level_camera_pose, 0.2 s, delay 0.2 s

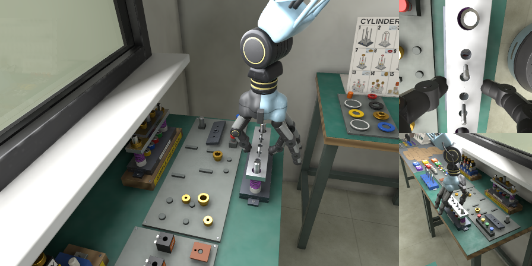R 133 469 549, 3 100 -1, 96 -3 -28, 41, tips 0 -35 175, 30 98 175, 0 30 177, -30 95 176. Camera 561, -4 60 80, 100 7 0
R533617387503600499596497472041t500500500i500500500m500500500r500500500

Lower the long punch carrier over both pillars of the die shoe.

R533617387503600499596497472149t500443501i500523485m500556503r500527484
